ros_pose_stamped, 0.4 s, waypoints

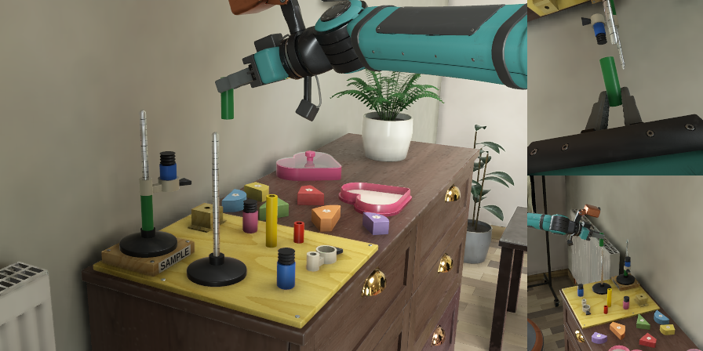R 633 -8 335, 87 32 -38, -35 94 0, 20. Camera -212 608 493, 74 -61 -29, -63 -78 1
pose: {position: {x: 0.6326, y: -0.0080, z: 0.3348}, orientation: {x: -0.148, y: 0.816, z: 0.099, w: 0.550}}
gripper: {position: 0.0200}

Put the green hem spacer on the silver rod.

pose: {position: {x: 0.6405, y: 0.0112, z: 0.1903}, orientation: {x: -0.138, y: 0.818, z: 0.093, w: 0.551}}
gripper: {position: 0.0150}
